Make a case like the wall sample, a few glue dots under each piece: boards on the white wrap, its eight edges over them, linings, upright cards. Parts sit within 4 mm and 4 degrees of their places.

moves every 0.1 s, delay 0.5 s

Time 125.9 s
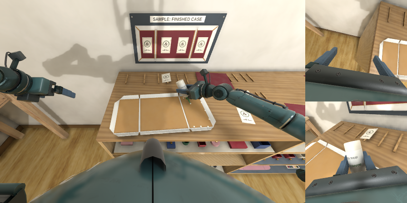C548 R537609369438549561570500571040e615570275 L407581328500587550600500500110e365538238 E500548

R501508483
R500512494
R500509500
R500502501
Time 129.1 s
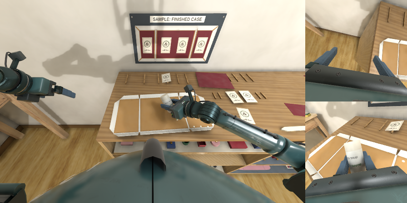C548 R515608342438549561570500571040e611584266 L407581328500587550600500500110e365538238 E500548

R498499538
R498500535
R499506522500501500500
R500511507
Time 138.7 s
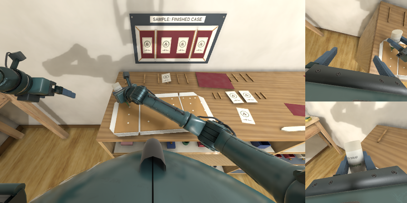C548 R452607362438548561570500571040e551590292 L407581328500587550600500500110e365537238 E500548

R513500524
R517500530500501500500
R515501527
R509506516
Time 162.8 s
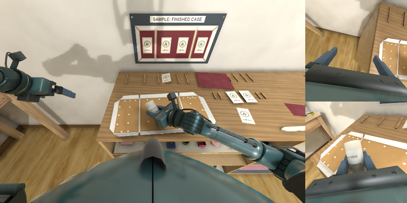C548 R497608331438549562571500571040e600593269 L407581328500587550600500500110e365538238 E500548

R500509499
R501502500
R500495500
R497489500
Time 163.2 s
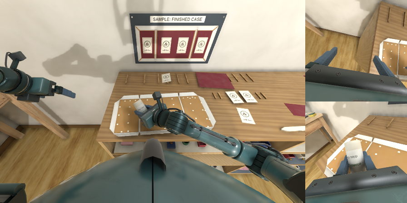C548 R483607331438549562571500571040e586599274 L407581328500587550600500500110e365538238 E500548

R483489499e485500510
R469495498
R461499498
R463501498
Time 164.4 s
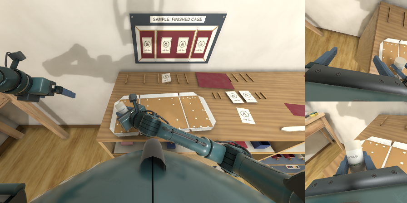C548 R463610329438548562571500571040e567603276 L407581328500587550600500500110e365538238 E500548

hold
R500499500
R503499502
R519498510
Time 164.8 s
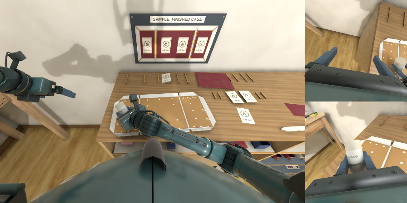C548 R464608329438549562571500571040e567602277 L407581328500587550600500500110e365538238 E500548

R536498518e535488505
R544500523
R544500523
R544500523
R544500522
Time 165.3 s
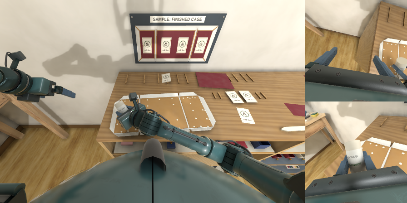C548 R464607330438549562571500571040e567602277 L407581328500587550600500500110e365538238 E500548

R545500523
R544501523
R545500524
R544500523
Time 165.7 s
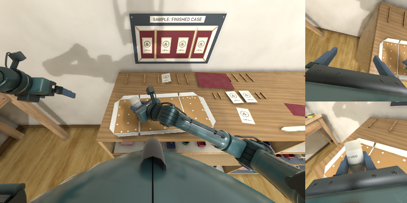C548 R481607339438549562571500571040e583596278 L407581328500587550600500500110e365538238 E500548

R544500523
R544501522501500500500e524471499
R544501522
R545500523
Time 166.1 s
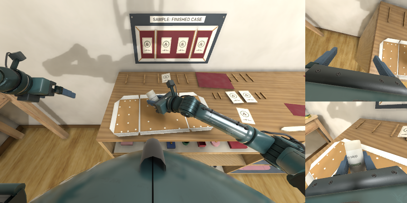C548 R500607349438549561570500571040e599588277 L407581328500587550600500500110e365538238 E500548

R545500523
R545500524500501500500
R545500524
R541502521
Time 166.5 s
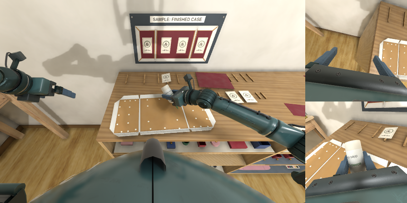C548 R519608358438549561570500571040e611576276 L407581328500587550600500500110e365538238 E500548

R525507512500500500500
R508512504
R500509500
R499503500
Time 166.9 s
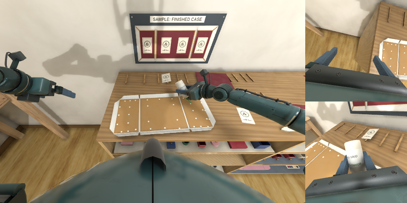C548 R539608369438548562570500571040e617564277 L407581328500587550600500500110e365538238 E500548

R499496499
R499490499
R499490499
hold
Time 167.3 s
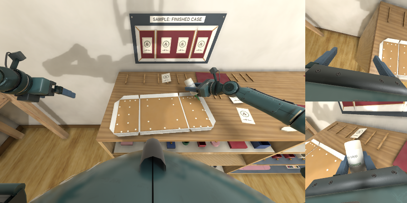C548 R550611375438548562570500571040e617566275 L407581328500587550600500500110e365538238 E500548

hold
hold
R503493499499502502500
R507485498497505505500
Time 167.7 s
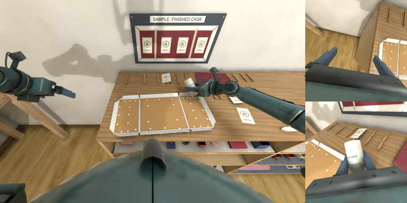C548 R550609375438549562571500571040e617565275 L407581328500587550600500500110e365538238 E500548

R514476495494510509500
R518471494491514513500
R518476495490517517500
R514485497489519520500
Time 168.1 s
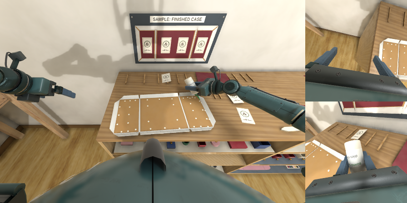C548 R550608374438549562571501571040e618565275 L407581328500587550600500500110e365538238 E500548

R513492497489520521500
R514494497489520521500e505505486
R516495496489521522500e503517483
R520496496488522524500
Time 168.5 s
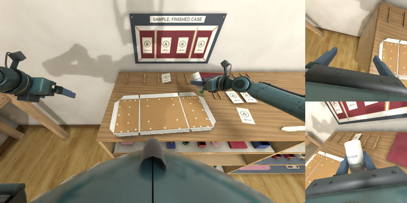C548 R557598373442546567581518556040e623559271 L407581328500587550600500500110e365538238 E500548

R521496496490522526500
R521497495492522527500
R522498494493522528500
R523498494493522528500
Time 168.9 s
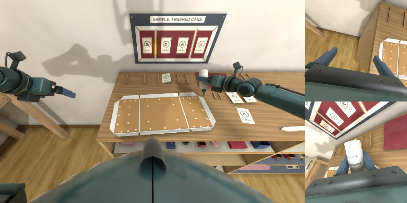C548 R563595372451542577583550525040e626556266 L407581328500587550600500500110e365538238 E500548

R525499494493522528500
R527499493494522528500
R530499492495522528500
R532498491498521529500
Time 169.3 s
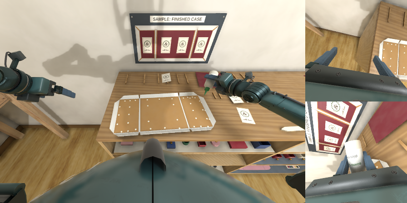C548 R572593370464537585560579491040e627564258 L407581328500587550600500500110e365538238 E500548

R533497490501521529500
R535498489502521529500
R537499488502520529500
R538499487502520529500e474527483
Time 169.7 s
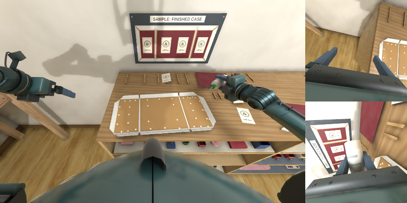C548 R583593366479534592517594469040e625574248 L407581328500587550600500500110e365538238 E500548

R538500486503520529500e472526487
R539501485504520529500
R542502484506520529500e461530496
R544503482508519529500e454530502
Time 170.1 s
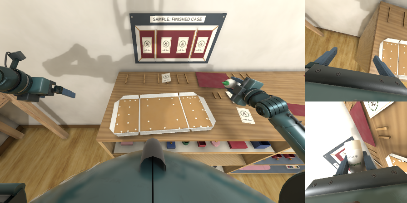C548 R598592362495528596466590472040e617587238 L407581328500587550600500500110e365538238 E500548

R544505481509519529500e453526509
R545507480509519529500e453522518
R543508481509519528500e455518527
R539510483509519527500e453512538
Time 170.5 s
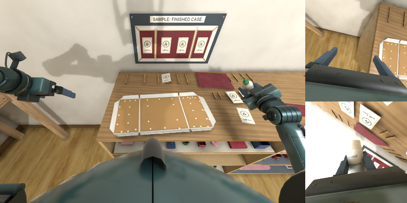C548 R615593355513526596425566493040e605599232 L407581328500587550600500500110e365538238 E500548

R530516487507515522500e461506536
R519525492504508512500
R511528496
R506524499500501500500
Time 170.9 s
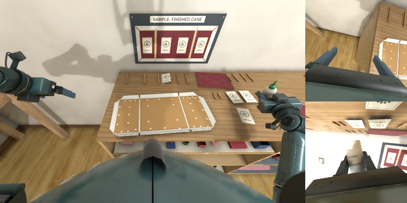C548 R635596346530523592407527524040e586610235 L407581328500587550600500500110e365537238 E500548

R502518501
R499513501
R499509500
hold
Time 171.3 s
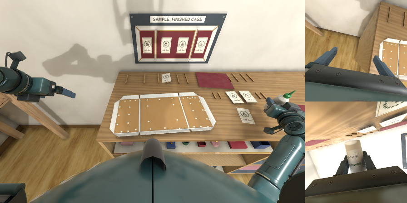C548 R646605341540525588409500542040e572613246 L407581328500587550600500500110e365538238 E500548

hold
R500500500500500500525
hold
hold
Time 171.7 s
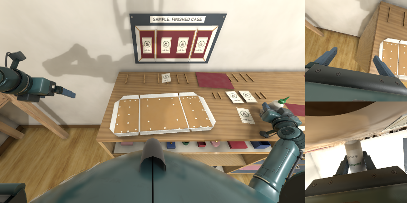C548 R647612341541525588409500542040e571614243 L407581328500587550600500500110e365538238 E500548

hold
hold
hold
R500500499500500500540
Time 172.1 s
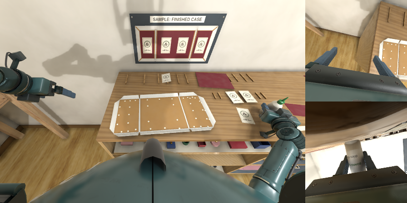C548 R647613341541525588409500542046e571614243 L407581328500587550600500500110e365538238 E500548

R498495496500500500540
R496489491500500500540
R493482485500500500532
R490476481e494502488
